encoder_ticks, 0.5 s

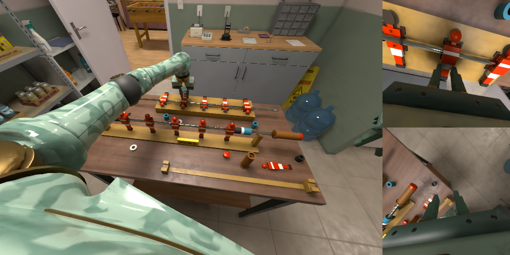R joints 108 60 -99 101 120 -103 89, 507 -345 212, 18 -5 -98, -28 -96 0, 35. L joints 79 26 -69 40 93 -93 59, 663 327 70, 18 5 -98, -31 95 -1, 22. Torso joints 371. Base. Head 25 50. Camera 124 32 523, 58 27 -77, 43 -91 0
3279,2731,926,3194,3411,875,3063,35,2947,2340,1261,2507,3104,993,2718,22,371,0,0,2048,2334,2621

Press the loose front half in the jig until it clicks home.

3279,2731,926,3194,3411,875,3063,35,2945,2338,1261,2504,3102,996,2716,34,371,0,0,2048,2333,2621
